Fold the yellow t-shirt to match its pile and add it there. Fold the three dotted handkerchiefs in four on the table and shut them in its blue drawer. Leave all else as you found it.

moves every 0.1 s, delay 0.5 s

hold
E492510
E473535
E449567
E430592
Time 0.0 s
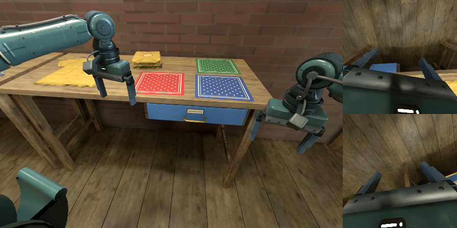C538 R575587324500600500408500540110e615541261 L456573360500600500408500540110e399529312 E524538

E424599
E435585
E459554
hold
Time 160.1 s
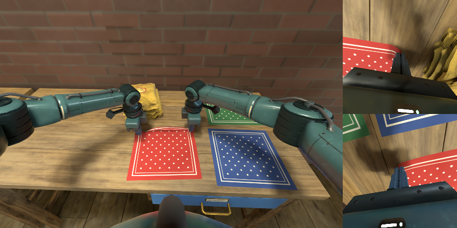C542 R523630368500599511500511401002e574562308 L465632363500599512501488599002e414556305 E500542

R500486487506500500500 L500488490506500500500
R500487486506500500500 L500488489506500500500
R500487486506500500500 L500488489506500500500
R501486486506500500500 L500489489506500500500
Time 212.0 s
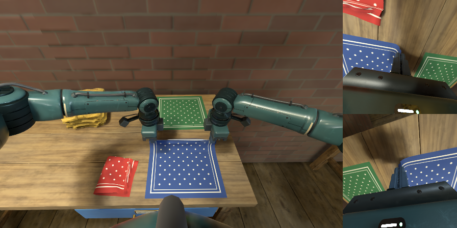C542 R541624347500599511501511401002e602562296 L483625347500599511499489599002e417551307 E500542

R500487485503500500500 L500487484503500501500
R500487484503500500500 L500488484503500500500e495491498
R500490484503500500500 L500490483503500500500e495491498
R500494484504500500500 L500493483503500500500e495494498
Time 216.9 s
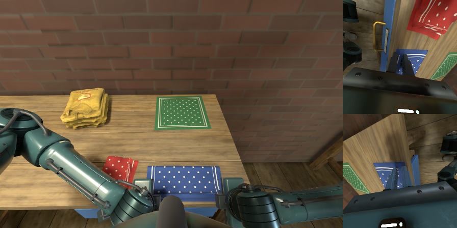C542 R542634298500591542500542409014e616574277 L483635297500591542499458591014e418564304 E500542

R500489504493500500509e500487508 L500489505493500500506
R500486507492500500500 L500486507492500500500
R500486509492500500509 L500486508492500500509
R500486517491500500500 L500486516491500500500
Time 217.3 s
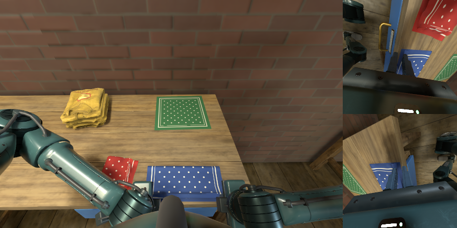C542 R542634295500593537500537407020e616574276 L483635294500593537499463593020e417565304 E500542

R500487524489500500509 L500487525490500500509
R499487528489500500500 L500487529489500500500
R500487526490500500500 L500487527489500500500
R500491515493500500500 L500491516
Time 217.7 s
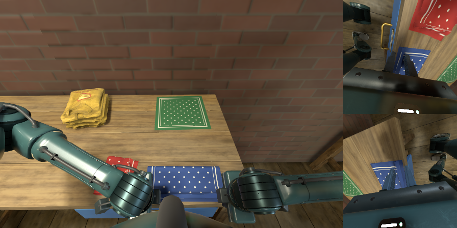C542 R542629298500596527500527404034e617569280 L483630297500596527499473596033e414559304 E500542

R500497505
L500500500500500500500
hold
hold
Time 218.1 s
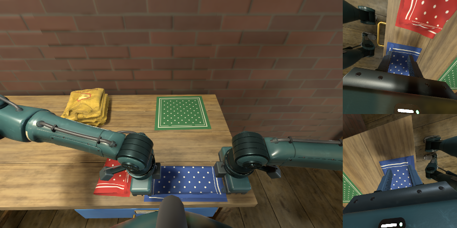C542 R542622310500600510500510400043e615563285 L483623309500600509499491600042e410552303 E500542

hold
hold
R504499497501507501500 L507497509498507500500
R509498493501514501500 L514494519497515500500e513492507
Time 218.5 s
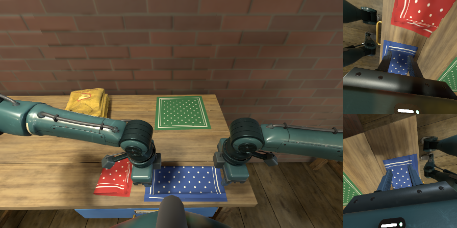C542 R542622310500600509501509400043e614563285 L483623309500600509499491600042e410551303 E500542

R510498492501517502500 L518493523497517500500e516492508
R509498493501517502500 L518494522496517500500e518495508
R508499494501517502500 L518495520496517499500
R508499494501517502500 L518496519497517499500
R507499494501516502500 L518497517497517500500
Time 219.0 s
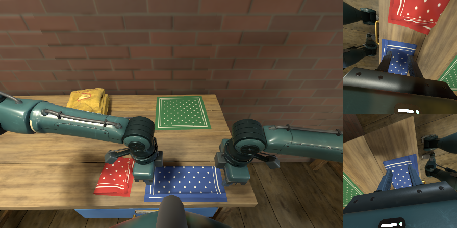C542 R544622308500600509490509401043e616563283 L486622313501600506510494599042e413550305 E500542

R506500494501516501500 L518498514496517500500
R504500494501517501500 L519498512496517500500
R503499495501517502500 L519499510497517500500
R503500496501516502500 L520499507497517499500
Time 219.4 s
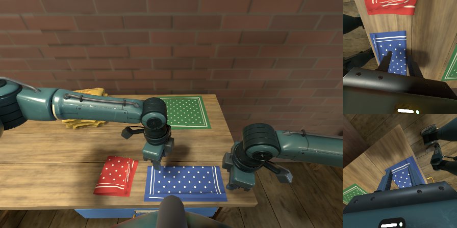C542 R548621305499599512461510409043e620562278 L495619324502600499539500592042e421548308 E500542

R502500497501516502500 L520499505497516499500
R500500497501516502500e502499498 L519500502498515499500
R499501497501515502500 L520501500498515498500
R499502497501514502500 L521502500499515498500
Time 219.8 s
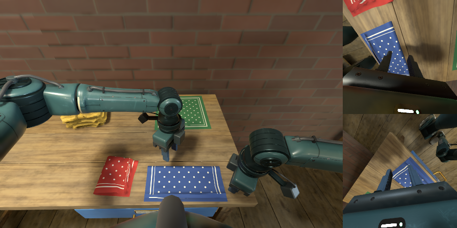C542 R550621303500599513439510422043e622563275 L503618328501600492562506579042e431550311 E500542

R498502497501514502500 L521503500499514498500
R498503497501514502500 L521504500499514498500e521502499
R497504498501514502500 L521505499499514497500e522502499
R496505498501514502500 L522506498499514497500
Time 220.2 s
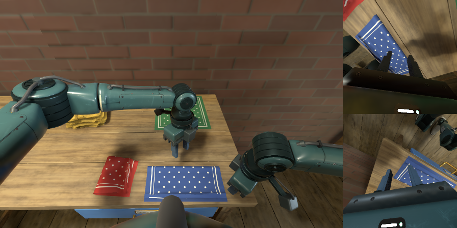C542 R550621302500599514423509437043e623563274 L511618329500599488577507564042e441551312 E500542

R495505498501514503500 L522507497499514498500
R494505498501514503500 L523507497499514498500
R494506498501514502500 L523507497499514498500
R493507498502514502500 L523509496498514498500
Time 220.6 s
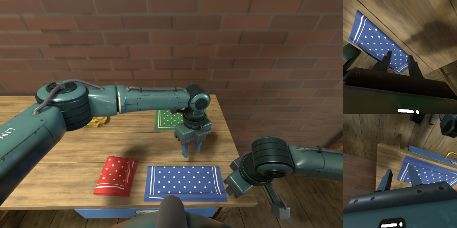C542 R549622301500599516411507455043e622566274 L521620329501599486589505545042e451553311 E500542

R492507499501514502500 L523510495499514497500
R491507499501514502500 L524510493499514497500
R491507500501513502500 L523509493499513498500
R495504500501508502500 L514506495500508499500
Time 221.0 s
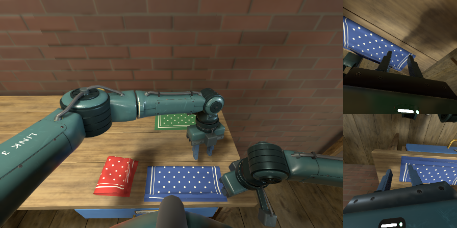C542 R546625300500598518402504479043e620569274 L532624328500599483598503521042e462556309 E500542

R498501500
hold
hold
hold
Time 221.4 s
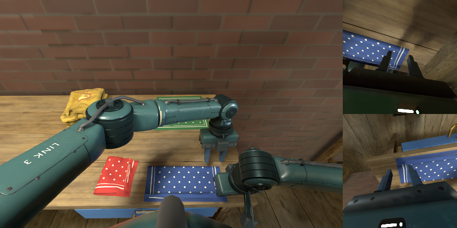C542 R542628299500598519400500499043e617574276 L542628324500598481600500501042e474560304 E500542

hold
L500500501
hold
hold
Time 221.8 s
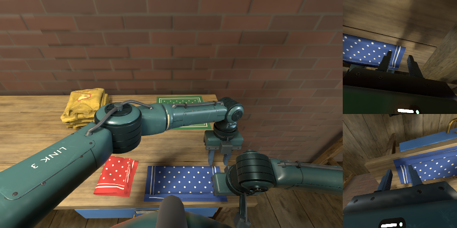C542 R542628299500598520400500500043e616575276 L542628325500598482600500501042e475560304 E500542

hold
R500504501 L500505498
R501508503 L500509495
R500509503 L501510495
R500508503 L500509496
R500508502 L500508497
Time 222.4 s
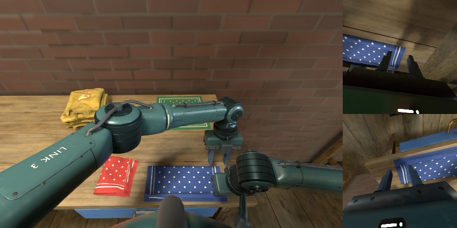C542 R542628299500598520400500499043e616575276 L542628325500598482600500501042e475560304 E500542

R500508501 L500508498
R500507501e499499502 L500508499
R500506500 L500507500e502500499
R500505500 L500506500
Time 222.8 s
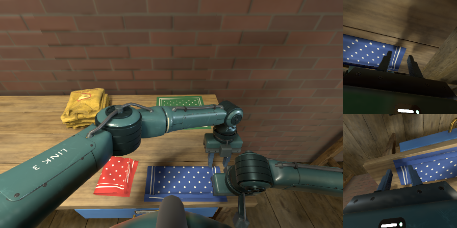C542 R542631300500598520400500499043e616576275 L542632323500598482600500501042e475562303 E500542

R500506500 L500505500
R500506500 L500506500
R500505500 L500505500
hold
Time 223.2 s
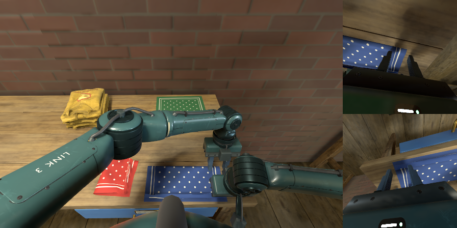C542 R542635301500598520400500499043e616576276 L542635322500598482600500501042e476563302 E500542

hold
R500503500499500499496 L500503500499500500496
R499503500 L499503500
R499503500500500499495 L498503500500500499495
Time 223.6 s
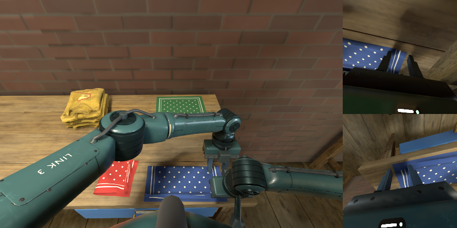C542 R542637301500598520400500499043e616577275 L542637322500598482600500501042e477564302 E500542

R499503500 L498503500
R499503500500500500495 L498503500500500499495
R498503500 L497503500
R498503500499500499495 L497503500499500500495
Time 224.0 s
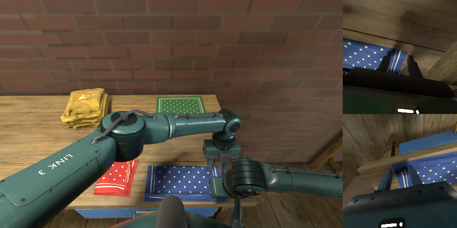C542 R542637301499598519400500499039e616577276 L542637323499598481600501501039e477564302 E500542

R497503500 L496503500
R498503500500500499496 L497503500500500500496
R498503500 L497503500
R498503500500500500495 L497503500500500499495
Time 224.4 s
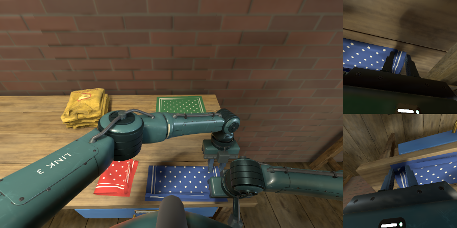C542 R541637301499598520400499499029e615577276 L541637323500598482600500501028e475564303 E500542

R497503500 L496503500
R498503500499501499496 L497503500499500500496
R498503500 L497503500
R498503500500500500497 L497503500500500500497
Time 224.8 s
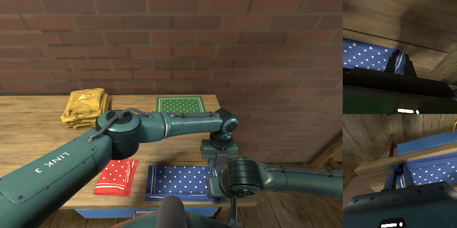C542 R540637301500598520400500499019e614578277 L540637322500598482600500501019e474564303 E500542

R497503500 L496503500
R498503500500500499495 L497503500499500500495
R498503500 L496503500
R498503500499500500500 L496503500
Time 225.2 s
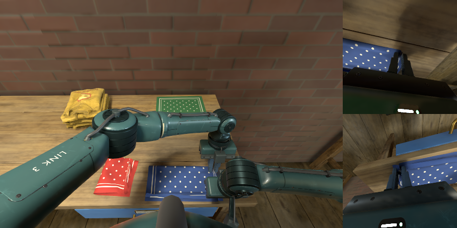C542 R539637301500598519400500500010e613579278 L539637322500598481600500501010e472564304 E500542

R498503500
hold
hold
R496495500500500499500 L495496501500500499500
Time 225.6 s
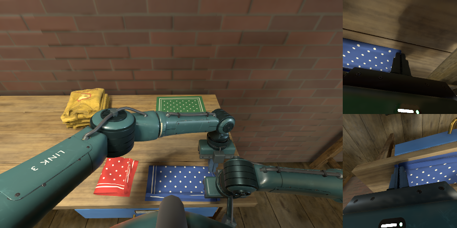C542 R538637301500598520400500500002e612580278 L538637322500598481600500501002e471564305 E500542

R492488501500500498500 L491488501500500498500
R490485501500500497500 L490484500500499498500
R489486500500500497500 L490485499500499498500
R488487500 L489487500500500497500
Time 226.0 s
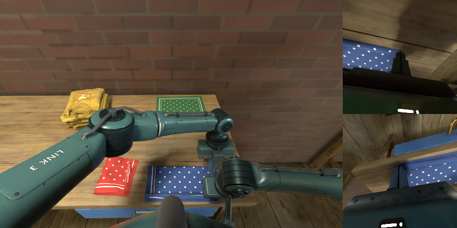C542 R537637301500598519400500500002e611580279 L537637322500598481600500501002e470564305 E500542

R487487500500500498500 L487487500
R487486500500500497500 L487486500499500498500e480491505
R487485501500501497500 L487485500499500497500e480490505
R486485501500501497500e480493519 L486486500500500497500
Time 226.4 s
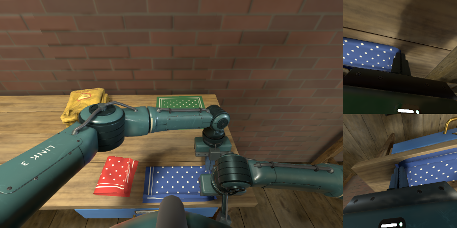C542 R534632301503598519400503499002e606580284 L534632322503598482600497501002e462562308 E500542

R485485500500500497500e480485523 L485485500500500498500
R485485500500500498500e480482522 L484485500500500498500
R485485500500500498500e479482520 L484485500500499498500
R484485500500500497500e478480520 L485485500499499498500
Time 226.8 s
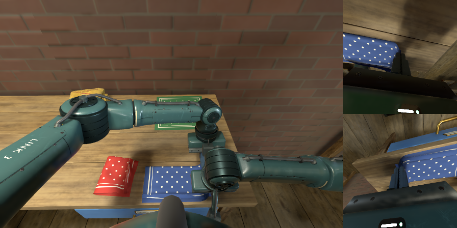C542 R528626301507598519400507500002e598581290 L528626322507598481600493501002e453558310 E500542

R484485501500500497500e477479518 L484485500499500497500
R484486501500500498500e479478516 L483486500
R483488500500500498500e477479514 L484487500500500498500
R483490500500501498500e476480512 L484490500500500497500
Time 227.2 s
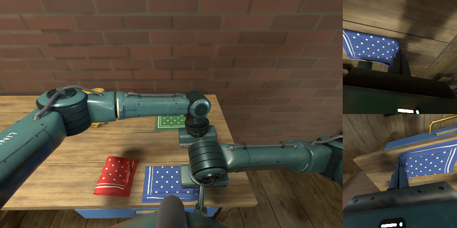C542 R522619301510598519401510500002e589574299 L522619322511598482599489502002e443555311 E500542

R483493500500501498500e478479511 L483494500500500497500
R484499500500500497500e477481509 L483499500500500498500
R484504500500500497500e477484507 L484503500500500498500
R483508500500500498500e477487505 L484508500499500497500
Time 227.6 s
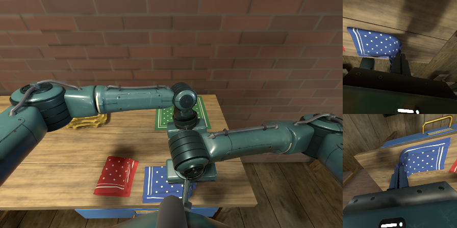C542 R513612301515597520401515500002e578564307 L513612322515597481599485502002e434552311 E500542

R483510501500500498500e476490503 L483512500499500497500
R484512501500500498500e477497501 L483513500500499498500
R484514500500500498500e480504500 L484514500501499498500
R484515500500500498500 L485514500500500497500
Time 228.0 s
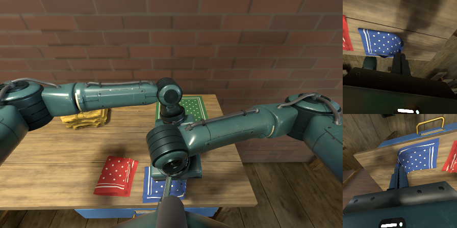C542 R507611301518596519402519501002e568556311 L507611322518597482598482502002e425552309 E500542

R484514500500500498500 L484514501500500497500
R485514500500500498500 L485515500500500498500
R486514499500500497500 L486514500500500498500
R486513500 L486514500500499497500
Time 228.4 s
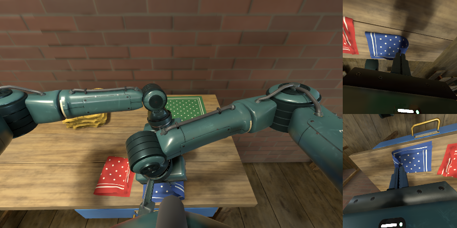C542 R500616301522596519402522502002e558554311 L499616322522596481598478503002e416556306 E500542

R486513500500500498500 L486514500500499497500
R487513500500500497500 L487513500500500498500
R488513500 L487512501500500498500
R488513500501500498500 L488513501500500497500
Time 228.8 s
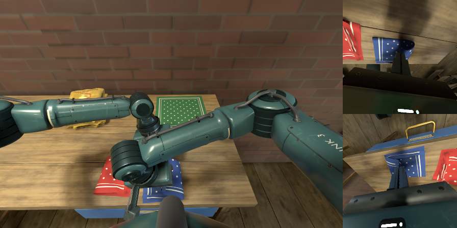C542 R493622301526595519403526502002e549558310 L493622322526595481597474503002e410559302 E500542

R489512500501500497500 L489512500500500497500
R490511500500500497500 L490512500500499498500
R491511500 L492511500500499498500
R495507500500501499500 L495507500
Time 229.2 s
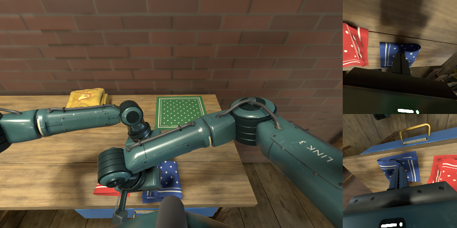C542 R487628301530594519405530502002e541562308 L487628322529594482596471503002e404562298 E500542

L498502500
R500500500500500500500
hold
R500499500500499500500 L499499500e499495501
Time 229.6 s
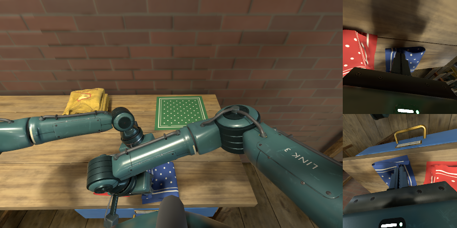C542 R481634301533592519406533502002e534565305 L481634322533592482594467504002e401565295 E500542

R500497498500497500500 L495497498500498499500
R499496497500495500500 L490495496500495499500
R499497497500494500500 L490497496500493500500
R499499497500494499500 L493499498500493500500
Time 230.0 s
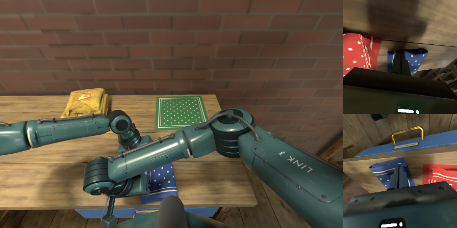C542 R481634301534592519406534503002e534565305 L481635322534592482594467504002e400565294 E500542

R500502499500496499500 L497503499
R500504500500498500500 L499505500
R500504500
L500501500
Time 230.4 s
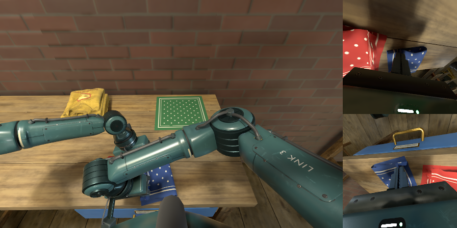C542 R481633300532592521406534496002e534564305 L477634321535592484593466510002e396563292 E500542

hold
hold
hold
R500500500500500500512 L500500500500499500512
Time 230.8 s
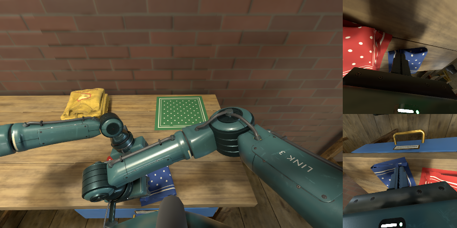C542 R481634300532592523406534493002e533564305 L477635321536592485593466513002e395564291 E500542

hold
R500499500
hold
hold
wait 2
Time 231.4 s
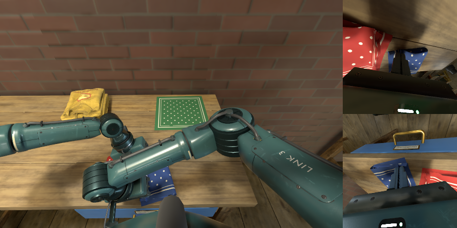C542 R480635300532592523406534493009e533564305 L477635321536592485593466514008e395564291 E500542

R496500499 L497499500
R493500499 L494499499
R491500499 L493499499
R491500499e491497497 L493500499
R492499499 L492500499
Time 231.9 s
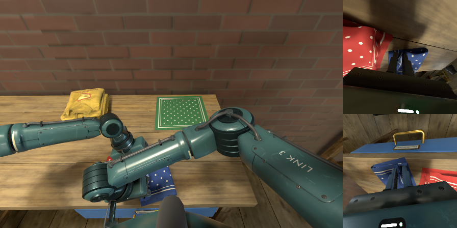C542 R480634300532592523406534493014e533564305 L477635321536592486593466514014e395564291 E500542

R492498499500500501505 L493499499500501501506
R495494499500501507500 L496494499499503507500
R498489500499503513507 L499488500499505512509
R501486501499504515500 L501486500499506515500
